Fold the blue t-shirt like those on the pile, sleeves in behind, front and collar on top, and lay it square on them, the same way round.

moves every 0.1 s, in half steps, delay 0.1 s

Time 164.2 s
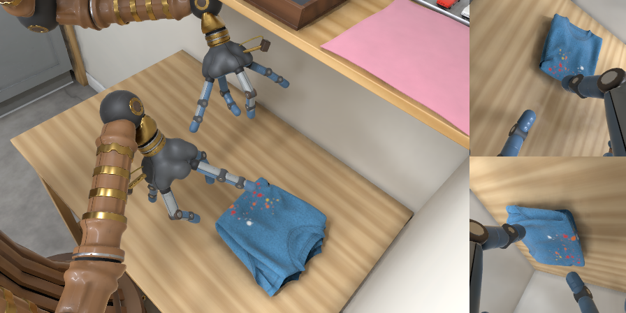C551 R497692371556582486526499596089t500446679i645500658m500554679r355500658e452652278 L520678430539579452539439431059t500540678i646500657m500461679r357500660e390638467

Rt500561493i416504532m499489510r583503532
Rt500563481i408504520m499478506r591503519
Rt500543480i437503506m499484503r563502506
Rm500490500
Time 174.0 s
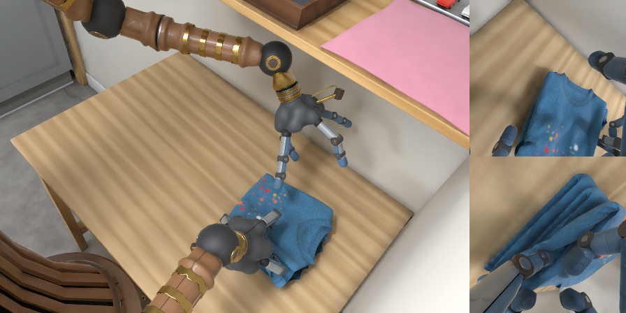C551 R534724358540582541557443558016t500499678i534500632m500535632r466500632e447646245 L571693404549576457550435443149t500584679i646500657m500416679r357500660e433630455

L530514470500496500500
Rt500497502 L526514472500496498500
L524514474500496498500
L520512477500496498500
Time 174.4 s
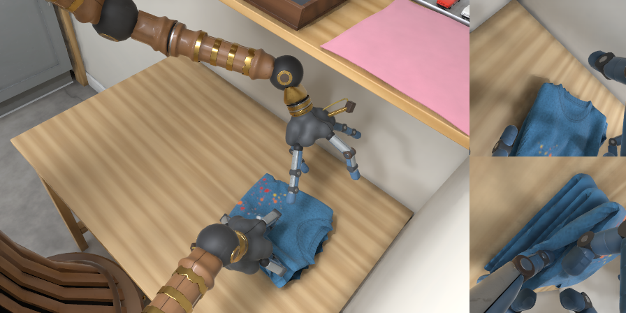C551 R534724358540582541557442558015t500500678i534500632m500535632r466500632e447646245 L578697398550575458551435444149t500584679i646500657m500416679r357500660e441627449

Rt500497502 L515510481500496498500
L507506488
hold
hold
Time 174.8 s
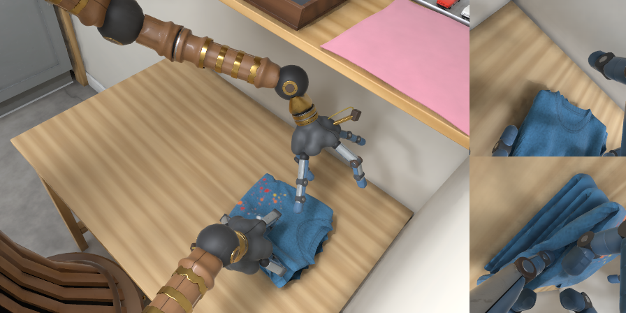C551 R534724358540582541557442558015t500500679i534500632m500535632r466500632e447646245 L582699394551575459552434445149t500584679i646500657m500416679r357500660e445626445

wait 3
Rt500496502
L498498502
hold
hold
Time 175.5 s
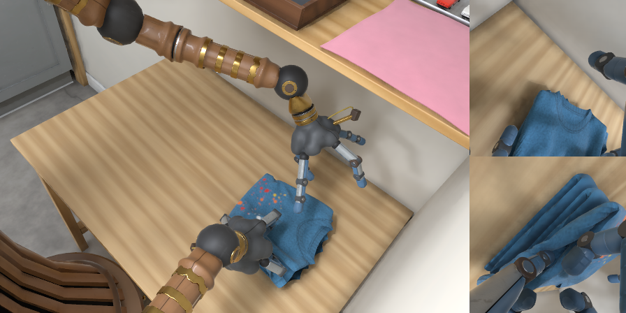C551 R534724358540582541557442558015t500500679i534500632m500535632r466500632e447646245 L582699395552575459552434445149t500584679i646500657m500416679r357500660e444627445

hold
L511508493
L523520486
L525524484
L523522486
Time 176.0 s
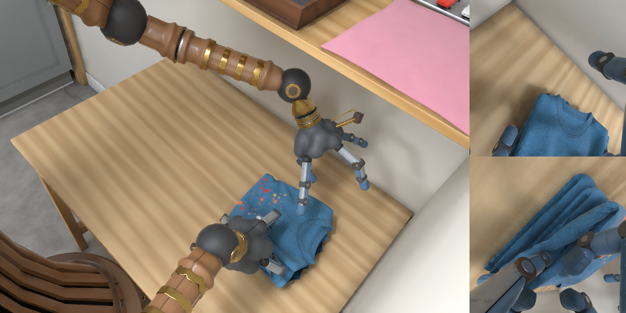C551 R534724358540582541557442558015t500500679i534500632m500535632r466500632e447646245 L584701393551575458552434445149t500584679i646500657m500416679r357500660e448625442

L519518487
R498500500 L515520485
L511522485
Rt500496502 L509520485
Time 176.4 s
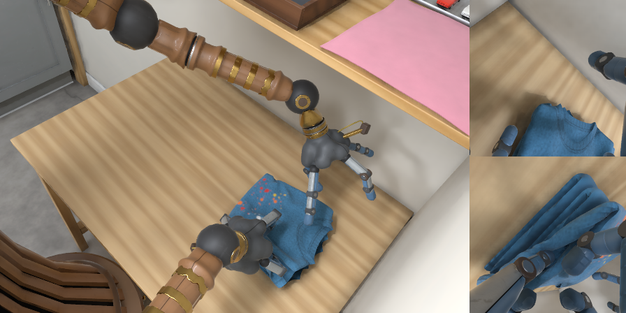C551 R534724358540582541557442558015t500500679i534500632m500535632r466500632e447646245 L589707390551575458552434445149t500584679i646500657m500416679r357500660e455622435

L507518488
L503512490
L497506490
L493500491
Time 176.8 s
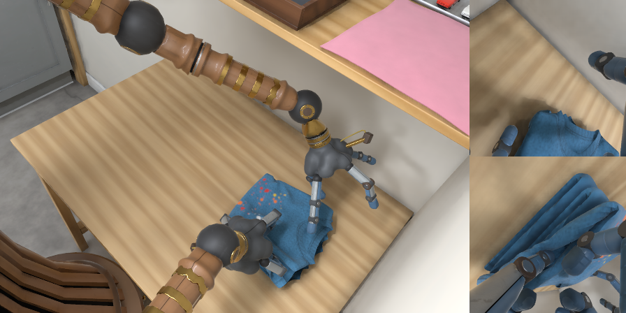C551 R534724358540582542557442558015t500500679i534500632m500535632r466500632e447646245 L592711387551575458552434445149t500584679i646500657m500416679r357500660e459620429

L491496491
L489496491e502496504
L487498491e500498504
L487496491
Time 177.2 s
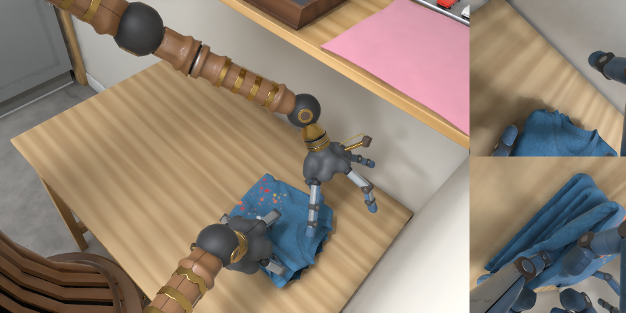C551 R534724358540582542557442558015t500500679i534500632m500535632r466500632e447646245 L591712384551575459552434445149t500584679i646500657m500416679r357500660e458621430

L485498489
L487496491
L487496491
R496500498 L487498491
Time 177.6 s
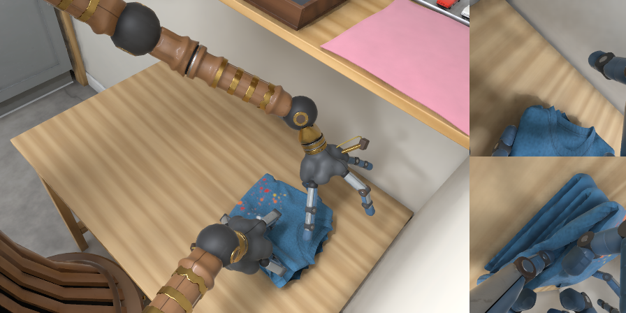C551 R534724358540582542557442558015t500500679i534500632m500535632r466500632e447646245 L588711382552575459552434445149t500584679i646500657m500416679r357500660e455623432

R494500496 L487498491
R492500495 L488498493
R490500495 L488496493
R488500493 L488496493
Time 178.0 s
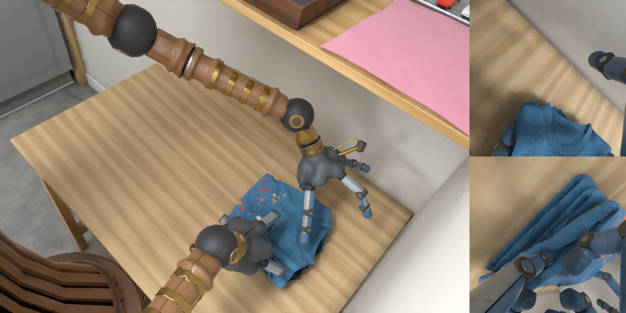C551 R534724358540582541557442558015t500500679i534500632m500535632r466500632e446646245 L586712380552575459552434445149t500584679i646500657m501416679r357500660e453625432

R489500491 L486498493m499499500
R489500491 L486498493
R486500493 L488500493
R488498493 L488498493
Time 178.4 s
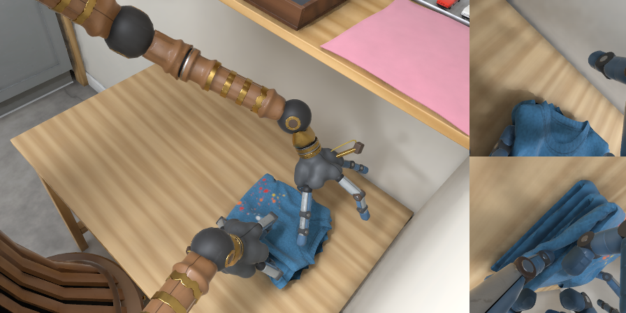C551 R532724356540582541557442558015t500500679i534500632m500535632r466500632e445645243 L584711379552575459552434445149t500584679i646500657m501416679r357500660e451626433

L490498495m498498500
R496500500t500500499 Lm497498500
Rt500502499
Rt500502499 Lm496498500
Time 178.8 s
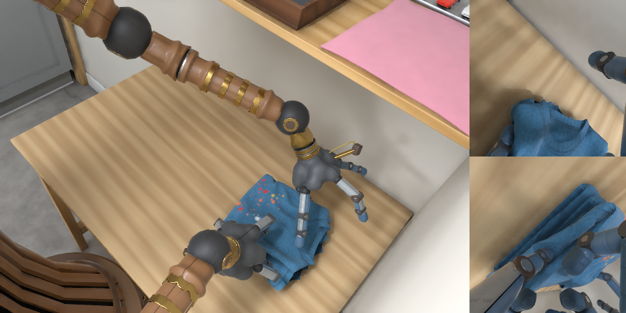C551 R530724355540582541557442558018t500497680i534500632m500535632r466500632e444645241 L583711378552575459552434445148t500584679i646500657m502416679r357500660e450627434

Rt500502499 Lm496497500
Rt500502499 L498498502
L501494508m495497500
L507490517
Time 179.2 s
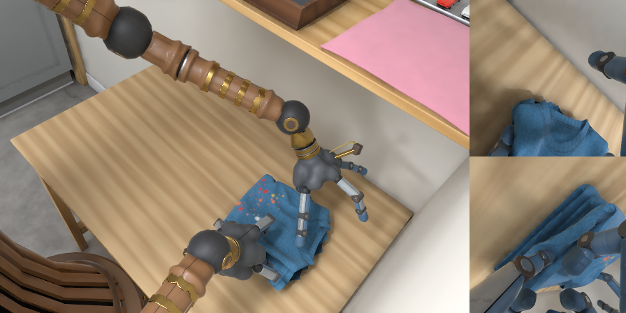C551 R530724355540582541557443558015t500500679i534500632m500535632r466500632e444645241 L584711378551575459552435445149t500584679i646500657m500416679r357500660e451627433

L511490521m497497499
L511490521m501500500
L509494521m503501500
L507496519
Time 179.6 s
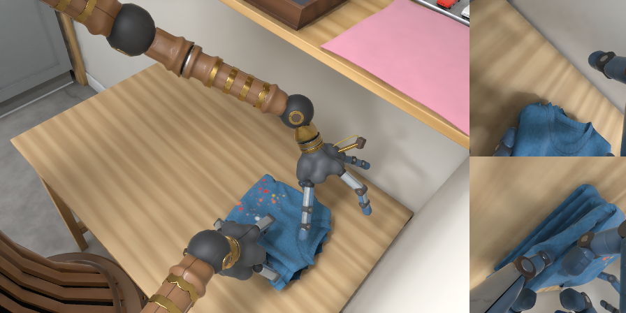C551 R530724355540582541557443558015t500500679i534500632m500535632r466500632e444645241 L586710383551575459552434445151t500584679i646500657m498414679r357500660e452625434

L507500517
L509506519
L507514515
L503518512
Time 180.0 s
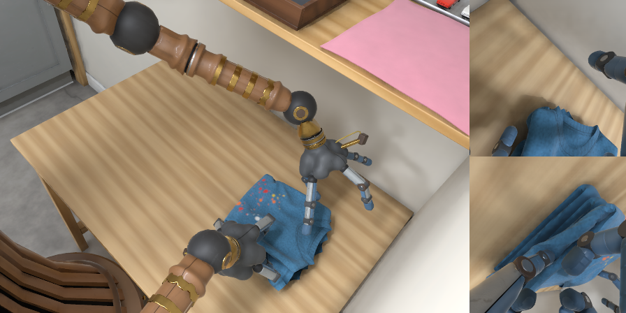C551 R530724355540582541557443558015t500500679i534500632m500535632r466500632e444645241 L589711387551575458552434445150t500584679i646500657m500414679r357500660e455623433

L498518504
L496516502
L492514495
L490510495
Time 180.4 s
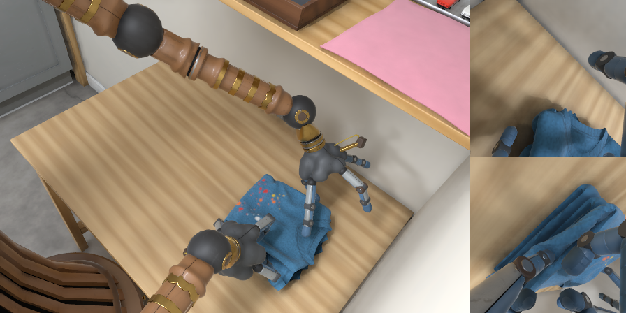C551 R530724355540582541557443558015t500500679i534500632m500535632r466500632e444645241 L589716387551575458552434445150t500584679i646500657m500414679r357500660e457622429

L488504493
R498496502 L487500491
L485498489e498500506
R498496500 L485496489
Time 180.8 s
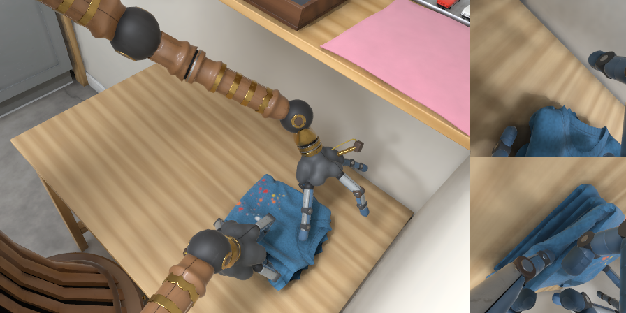C551 R530724355540582541557443558015t500500679i534500632m500535632r466500632e444645241 L587718385551575459552434445150t500584679i646500657m500414679r357500660e456623429

L485494489
L483498489
L485496489
L487496491
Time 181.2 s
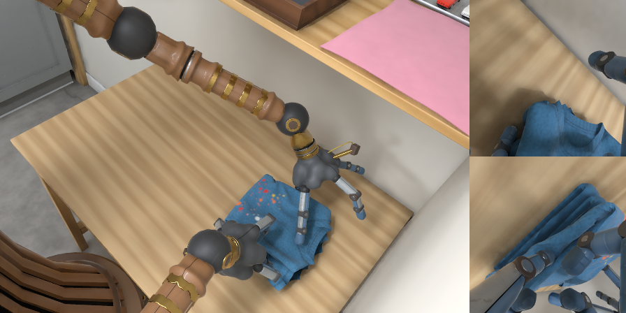C551 R530724355540582541557443558015t500500679i534500632m500535632r466500632e444645241 L585717383552575459552434445150t500584679i646500657m500414679r357500660e453625431

L486498493m500501500
L488498493
R498498500 L488498493
L488496495
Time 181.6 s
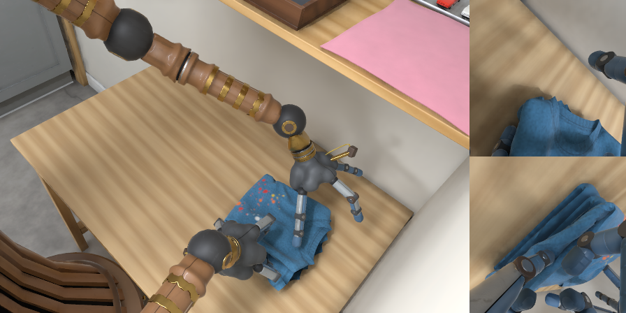C551 R530724355540582541557443558015t500500679i534500632m500535632r466500632e444645241 L583717381552575459552434445150t500584679i646500657m500415679r357500660e451627432

L488496495
R500498500 L488498495
hold
R498498500
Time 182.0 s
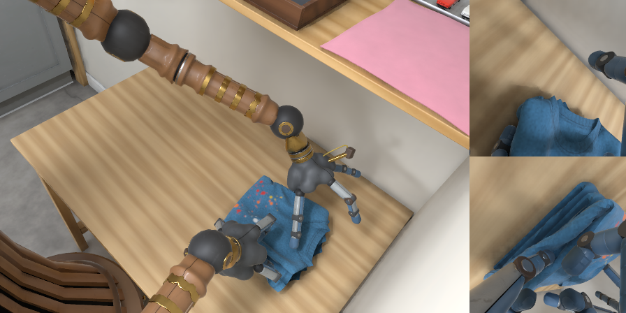C551 R531724355540582541557443558015t500500679i534500632m500535632r466500632e445645241 L581717380552575459552434445150t500584679i646500657m501415679r357500660e449628433

hold
Lm498500500
hold
L498498502
L506496506
Rt500499500 L511496511
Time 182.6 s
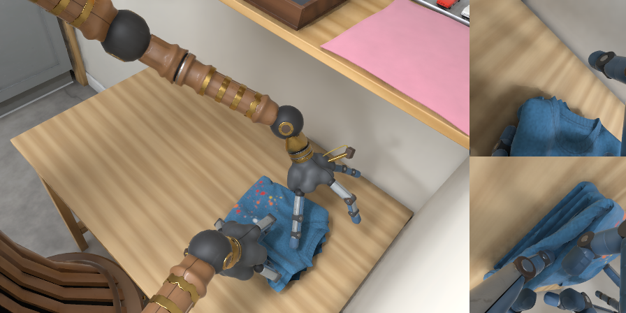C551 R531724355540582541557443558015t500500679i534500632m500535632r466500632e445645241 L582717380551575459552434445150t500585679i646500657m500415679r357500660e449628433

L515496511
L515498509m501500500
Rt500500501 L518498505
L520498499
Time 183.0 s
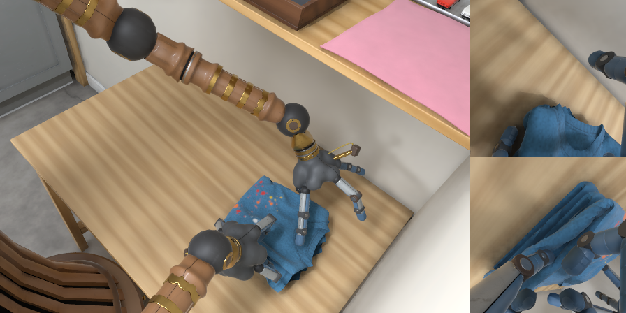C551 R531724355540582541557443558016t500499679i534500632m500535632r466500632e445645241 L586717382551575458552434445150t500585679i646500657m500415679r357500660e453625430

Rt500501500 L524494494
L525496490
L523498488
L517496485
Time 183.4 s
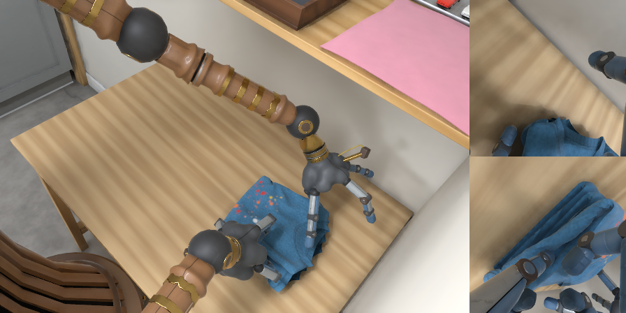C551 R531724355540582541557443558014t500501679i534500632m500535632r466500632e445645241 L592718380551575458552434445150t500585679i646500657m500415679r357500660e461620423

Rt500499500 L507494484
L497494484
L491496483
L487496485
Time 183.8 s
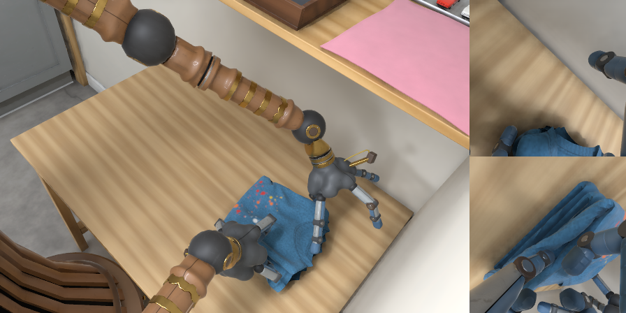C551 R531724354540582541557443558015t500500679i534500632m500535632r466500632e445645241 L594717376551575459552434445150t500585679i646500657m500415679r357500660e465616416

L485496489
L485496491
L484494493
L484494493
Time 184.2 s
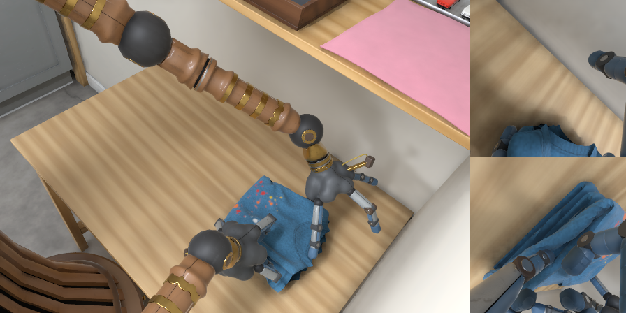C551 R531724355540582541557443558015t500500679i534500632m500535632r466500632e445645241 L592718374551575459552434445150t500585679i646500657m500415679r357500660e463619418

L486496493
L486498495
L486496495e500498506
L486496493m498500500e502498506
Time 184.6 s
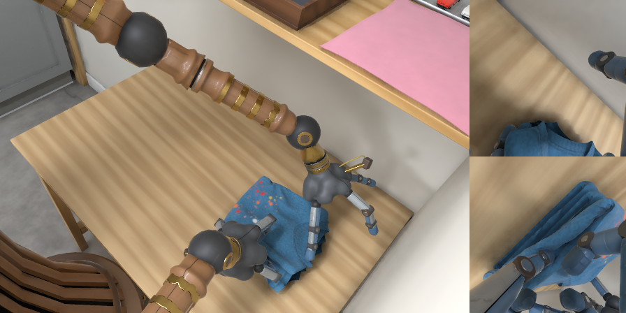C551 R531724355540582541557443558015t500500679i534500632m500535632r466500632e445645241 L590718372552575459552434445149t500585679i646500657m502416679r357500660e460621420

L486496495
L486496495m497500500
Lm497499500
hold
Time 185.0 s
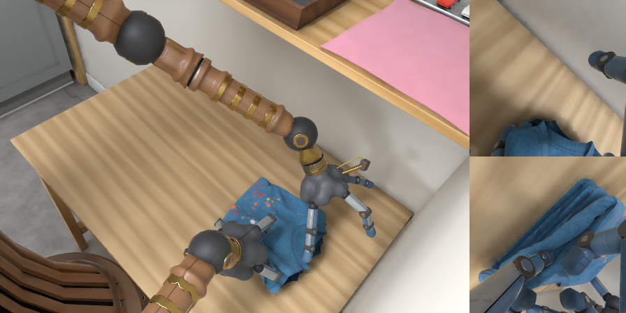C551 R531724355540582541557443558015t500500679i534500632m500535632r466500632e445645241 L589717371552575459552434445149t500585679i646500657m501416679r357500660e459622423

hold
hold
R500498506 Lm498499500
R503498510t500501500
R505498510
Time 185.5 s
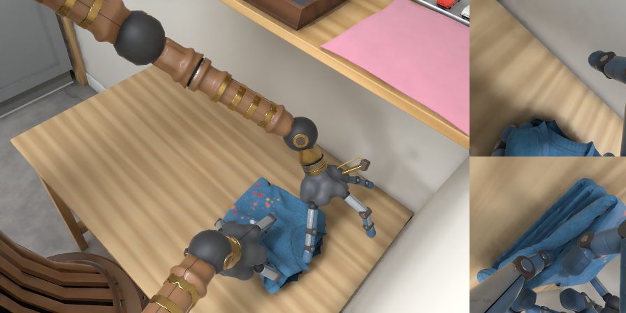C551 R531724355540582541557443558015t500500679i534500632m500535632r466500632e445645241 L589717371551575459552434445149t500585679i646500657m500416679r357500660e459622423

R505498510
R505498510 Lm497499499
R505498510
R505498510t500499500
